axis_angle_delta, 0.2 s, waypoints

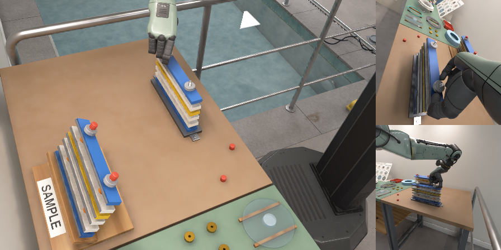R 681 -145 141, 0 0 -100, 25 97 0, 24, tips 22 26 128, 22 86 131, 8 52 90, -14 49 80. Base. Camera 852 691 812, -20 -63 -75, -97 20 9

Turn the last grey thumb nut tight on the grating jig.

position: 0.1 0.0 -0.1; rotation: -0.29 -0.37 -0.88 0.2; gripper: 2.4; thumb: 0.0 0.0 0.0; index: 0.0 0.0 0.0; middle: 0.0 0.0 0.0; ring: 0.0 0.0 0.0
base: 0.0 0.0 0.0
